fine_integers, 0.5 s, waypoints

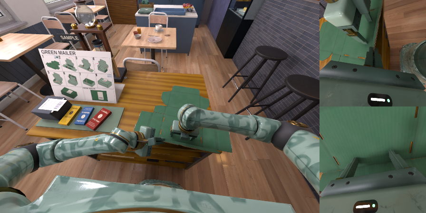R 368 -84 815, 4 0 -100, -9 -100 0, 90. L 324 15 848, 30 -68 -66, -86 10 -50, 3. Base. Head 6 53. Camera 147 7 1345, 60 6 -80, 10 -100 0
36776,-8354,81531,31346,-1480,700,8991,32394,1528,84835,15950,-22004,11979,261,0,0,0,988,9195

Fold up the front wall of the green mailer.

36680,-8365,82403,31344,-1368,645,9000,32527,1544,84701,15983,-21972,11931,0,-5,-7,-1,986,9195
